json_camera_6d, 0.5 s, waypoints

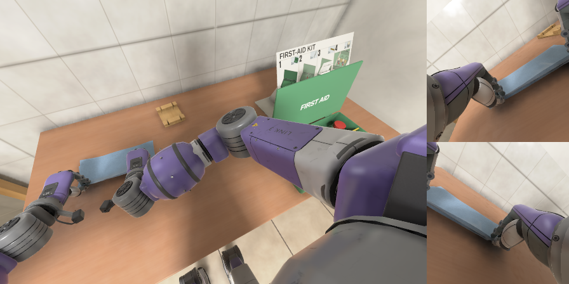R -255 80 568, -13 22 97, -32 -93 17, 0, tips 14 36 124, 24 47 125, 6 49 125, -10 44 55. L -436 139 528, -14 24 96, 33 92 -18, 0, tips 16 -35 125, 24 -47 125, 8 -48 126, -10 -43 56. Base. Head -25 55. Camera 545, 0 -57 -82
{"right": {"position": [-0.255, 0.080, 0.568], "rotation": [-0.937, 0.289, -0.195, -0.323, -0.931, 0.173], "gripper": 0.000, "thumb": [0.014, 0.036, 0.124], "index": [0.024, 0.047, 0.125], "middle": [0.006, 0.049, 0.125], "ring": [-0.010, 0.044, 0.055]}, "left": {"position": [-0.436, 0.139, 0.528], "rotation": [0.933, -0.296, 0.206, 0.333, 0.925, -0.183], "gripper": 0.000, "thumb": [0.016, -0.035, 0.125], "index": [0.024, -0.047, 0.125], "middle": [0.008, -0.048, 0.126], "ring": [-0.010, -0.043, 0.056]}, "base": [0.000, 0.000, 0.000], "head": [-0.437, 0.959]}

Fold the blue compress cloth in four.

{"right": {"position": [-0.249, 0.099, 0.567], "rotation": [-0.937, 0.288, -0.196, -0.315, -0.940, 0.127], "gripper": 0.000, "thumb": [0.017, 0.055, 0.118], "index": [0.021, 0.039, 0.122], "middle": [0.005, 0.041, 0.120], "ring": [-0.010, 0.044, 0.055]}, "left": {"position": [-0.430, 0.158, 0.527], "rotation": [0.933, -0.294, 0.206, 0.324, 0.937, -0.128], "gripper": 0.000, "thumb": [0.017, -0.057, 0.117], "index": [0.020, -0.039, 0.121], "middle": [0.005, -0.038, 0.120], "ring": [-0.010, -0.044, 0.056]}, "base": [0.000, 0.000, 0.000], "head": [-0.435, 0.959]}
